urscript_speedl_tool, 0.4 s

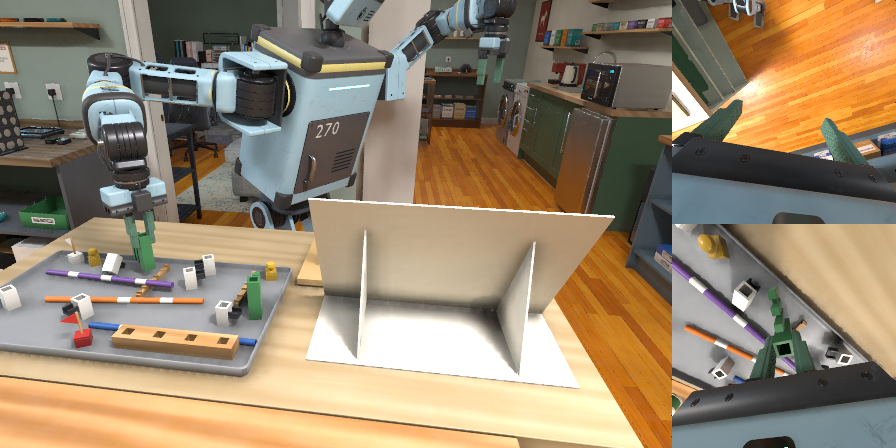R -402 390 810, 0 100 1, 70 0 71, 22. L 483 109 1411, 0 100 0, 67 0 74, 110. Base. Camera 1339, 0 40 92, 100 -1 0

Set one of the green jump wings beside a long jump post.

speedl(in_tool([-0.130, 0.057, -0.128, 0.01, -0.01, -0.17]), a=5) # right
rq_move(255) # right
speedl(in_tool([0.000, 0.000, 0.000, 0.00, 0.00, 0.00]), a=5) # left
rq_move(0) # left
set_base([0.000, 0.000, 0.000])
